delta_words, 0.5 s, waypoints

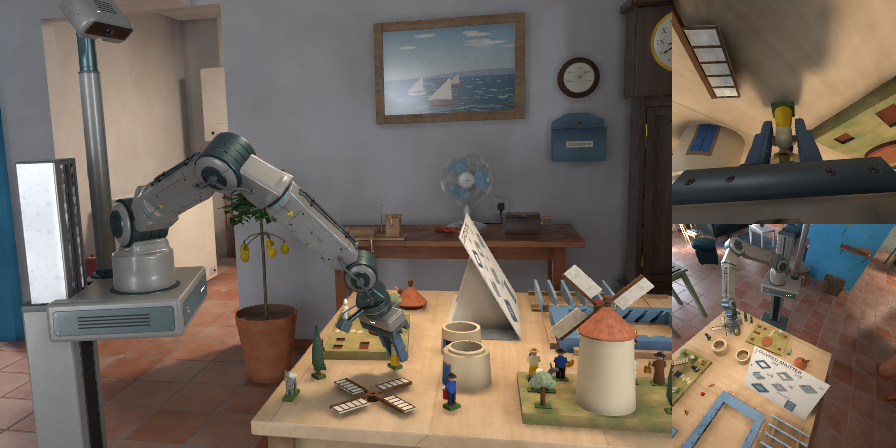R 116 500 1362, 34 90 26, -59 -1 81, 26. Base. Camera 1347, -1 15 99, 100 4 0

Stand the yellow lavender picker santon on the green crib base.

R left 29 up 22 away 32 ccw 25 close 25 B500500500
